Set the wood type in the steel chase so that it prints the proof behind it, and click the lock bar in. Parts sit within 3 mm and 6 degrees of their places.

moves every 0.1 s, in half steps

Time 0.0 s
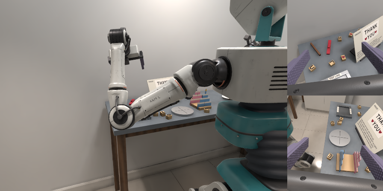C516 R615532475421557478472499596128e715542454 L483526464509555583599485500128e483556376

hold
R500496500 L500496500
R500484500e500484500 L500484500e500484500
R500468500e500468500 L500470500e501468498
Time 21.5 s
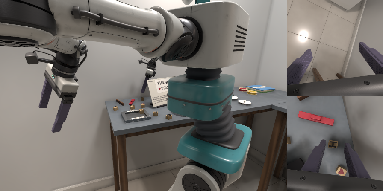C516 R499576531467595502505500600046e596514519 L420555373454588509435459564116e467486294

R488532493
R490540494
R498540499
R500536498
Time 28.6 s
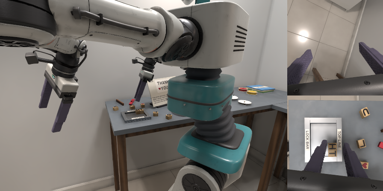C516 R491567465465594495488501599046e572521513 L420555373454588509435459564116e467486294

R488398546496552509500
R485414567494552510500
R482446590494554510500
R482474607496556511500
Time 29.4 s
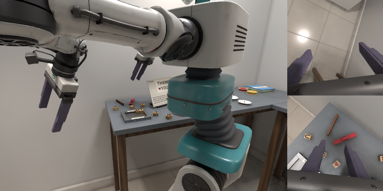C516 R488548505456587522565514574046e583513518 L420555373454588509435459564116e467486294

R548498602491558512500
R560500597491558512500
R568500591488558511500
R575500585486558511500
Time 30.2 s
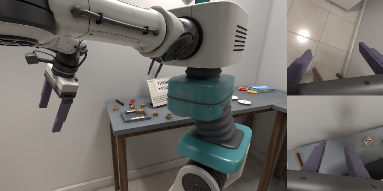C516 R520548542468588534593536492046e613511518 L420555373454588509435459564116e467486294

R604502540469554509500
R607506528465552510500
R605518519463550509500
R597536510459548508500
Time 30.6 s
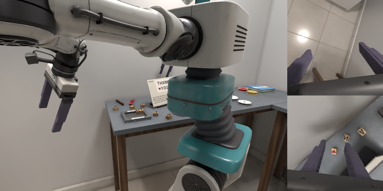C516 R543550549473594522578535447046e632502512 L420555373454588509435459564116e467486294

R573564504457546508500
R549588501457544508500
R528592498461536507500
R513578495466528506500
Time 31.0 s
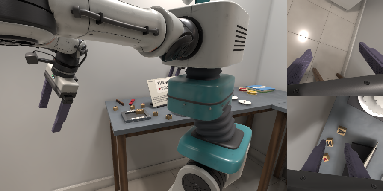C516 R555566549471596500553516417046e638499509 L420555373454588509435459564116e467486294

R505558495476520503500
R501540496484514502500
R500520498
hold
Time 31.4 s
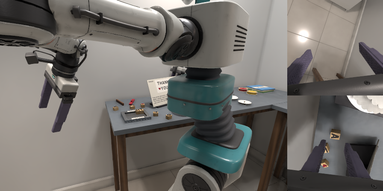C516 R556576548468594490543505410046e637502510 L420555373454588509435459564116e467486294

R500500500500500500500
hold
hold
R499516502
R495532505
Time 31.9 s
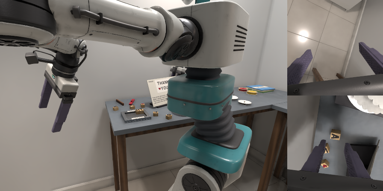C516 R556577549468594490543505410046e636503510 L420555373454588509435459564116e467486294

R497540505
R499540502
R500536502
R500528500
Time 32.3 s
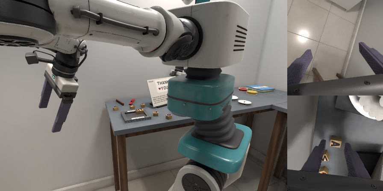C516 R555586549468594490543505410046e634507510 L420555373454588509435459564116e467486294

R500518500e497498503
R500510500
hold
hold
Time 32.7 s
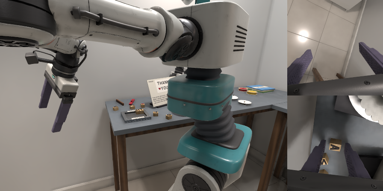C516 R555588549468594490543505410046e634507510 L420555373454588509435459564116e467486294

R500500500500500500476
hold
hold
hold
hold
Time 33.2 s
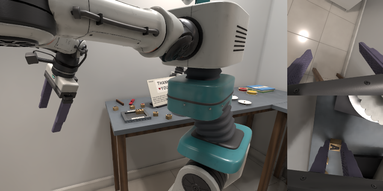C516 R555588549468594490543505410027e634507510 L420555373454588509435459564116e467486294

hold
hold
R500500500500500500493
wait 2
R500490500
R500478500
R500468500
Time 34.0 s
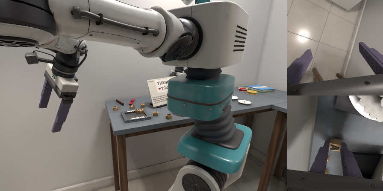C516 R555585549468594491543505410027e634506510 L420555373454588509435459564116e467486294

R500460500503498497500
R499444502515488494500
R497428503529476491500
R487412499539466489500
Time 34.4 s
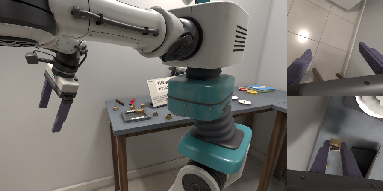C516 R555572550474596502555517418027e636501510 L420555373454588509435459564116e467486294

R476404495544458486504
R456410486544452486500
R437422476540450487500
R423440469537448489500
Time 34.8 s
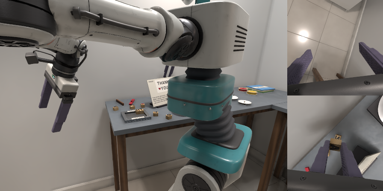C516 R544552546478594525582531452027e632502512 L420555373454588509435459564116e467486294

R411458461533448490500
R404478457531446491500
R401490453527444494500
R403496447523442495500
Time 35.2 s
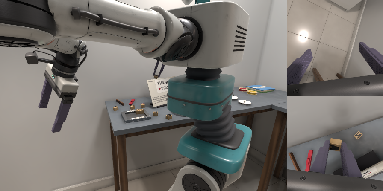C516 R523548536471589535595532497027e615510518 L420555373454588509435459564116e467487294

R408500439521442493500
R412500432519440492500
R417500425517440492500
R426502419514442491500e435502503
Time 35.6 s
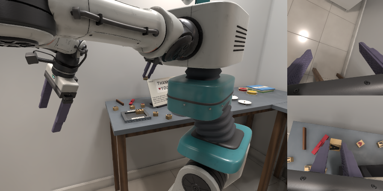C516 R504548520462587532587522543027e599514519 L420555373454588509435459564116e467487294

R434502411511442487500
R443500404510440483500
R452502400508440480500
R462504398505442476500
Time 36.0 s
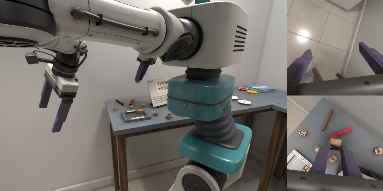C516 R492548499462590521561507579027e582514518 L420555373454588509435459564116e467487294

R468506397504444472500
R474512395503444469500
R478520396502444465500e407460470
R484536403501446461500e410444466
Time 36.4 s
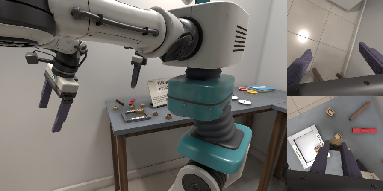C516 R486552476480597511522494597027e561508512 L420555373454588509435459564116e467487294

R488552414498448457500e409460451
R494570430497450451500e415478442
R498580449497454451500
R503576469496462456500e435514433
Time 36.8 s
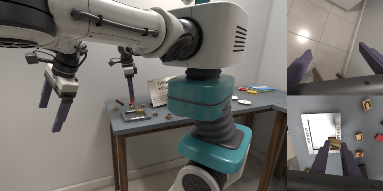C516 R485568462514599508483495598027e541503499 L420555373454588509435459564116e467487294

R506568482495470462500e449508440
R505550495496478472500e462504453
R502534500498486482500
R502518501498494492500
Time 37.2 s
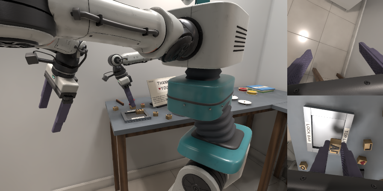C516 R486578460532594508469502595027e532505488 L420556373454588509435459564116e467487294

R502504500500498498500
R500500502
hold
R500502500
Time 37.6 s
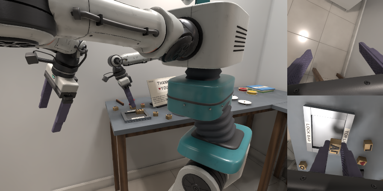C516 R486578461532594508468502595027e532505488 L420555373454588509435459564116e467487294

R498510500
R498522500
R498530500
R500532502
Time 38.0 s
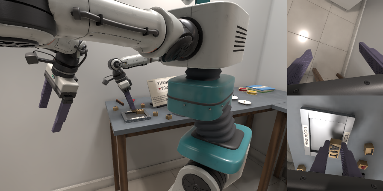C516 R486583461532594508468502595027e532507487 L420555373454588509435459564116e467487294

R500526500
R500518500
R502510501
R503504505
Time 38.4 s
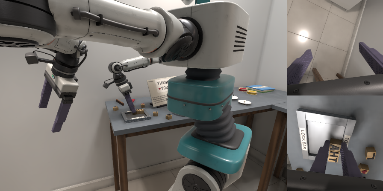C516 R487587461532594508468502595027e532510486 L420555373454588509435459564116e467487294

R503502505
R501500504500500500510
R501500504500500500507
hold
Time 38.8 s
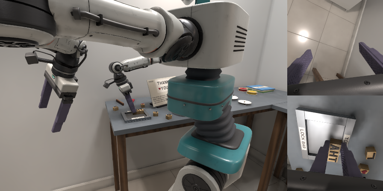C516 R487587461532595507469503595027e533510487 L420555373454588509435459564116e467487294

hold
hold
hold
R500500498
